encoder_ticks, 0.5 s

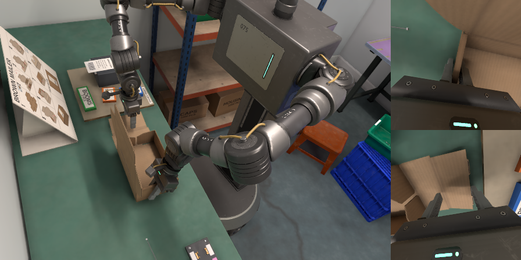R joints 93 30 -123 108 -57 -7 -3, 466 -222 36, 1 4 -100, -20 -98 -4, 69. L joints 87 11 -122 97 -55 -34 -18, 566 103 25, 47 0 -88, -19 -98 -10, 15. Torso joints 776. Camera 859 498 973, -48 -44 -76, -79 59 16
3103,2384,654,3282,1395,1969,2018,69,3042,2172,665,3155,1418,1657,1842,15,776

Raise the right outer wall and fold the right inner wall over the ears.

3151,2326,679,3342,1369,1916,2133,66,3025,2169,652,3145,1442,1623,1829,12,774
